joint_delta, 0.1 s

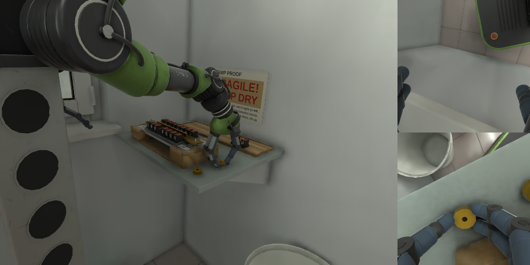R joints 8 -31 112 -29 -52 -131, 295 -292 18, -1 1 -100, -70 71 2, 21, tips 0 -20 146, 12 17 147, -12 19 147. L joints -22 -49 126 0 -97 2, 153 193 52, 32 -11 -94, -88 32 -34, 126, tips 0 75 145, 12 -74 147, -12 -74 147. Torso joints 791. Base. Camera -312 -472 309, 87 37 -31, 41 -91 4

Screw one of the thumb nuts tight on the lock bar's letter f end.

R498487557518463469483t500505498i500497498m500496498 B500500500
